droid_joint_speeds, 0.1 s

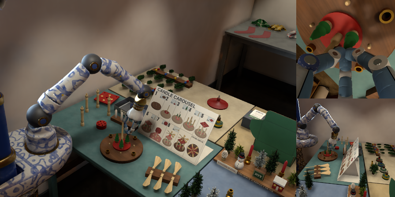R joints 17 44 -13 86 9 67 35, 470 -201 851, -27 12 -96, 35 -91 -21, 0, tips 0 -8 147, 4 3 147, -6 3 148. Torso joints 492. Base. Camera -661 -1124 1937, 70 50 -51, 62 -78 9

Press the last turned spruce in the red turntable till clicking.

[0.00, 0.01, 0.00, 0.01, 0.00, -0.01, 0.00, 1.00, 0.000, 0.034, -0.024, -0.034, -0.021, -0.033, 0.041, -0.023, -0.028, 0.005, 0.000, 0.000, 0.00]
